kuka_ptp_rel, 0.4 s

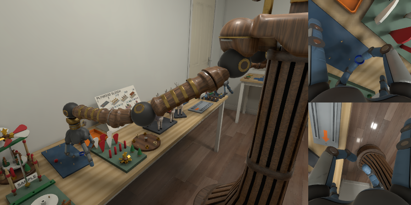R joints 106 77 -104 139 71 -90 -116, 364 -468 181, 0 1 -100, -87 49 1, 28, tips 0 -24 163, 144 0 160, -1 24 163, -146 0 158. L joints 53 61 -62 48 53 -89 69, 747 645 58, 0 -4 -100, -15 -99 4, 26, tips 0 23 163, 135 0 167, 0 -23 162, -128 0 171. Torso joints 386. Base. Camera -140 1082 711, 58 -73 -35, -79 -62 -2

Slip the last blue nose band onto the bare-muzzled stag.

R: PTP_REL {A1 0.07, A2 0.02, A3 0.01, A4 0.07, A5 0.00, A6 0.01, A7 0.00}
R: GRIP(28.0)
L: PTP_REL {A1 8.60, A2 -2.18, A3 -4.03, A4 20.40, A5 1.63, A6 -9.41, A7 -16.43}
L: GRIP(10.9)
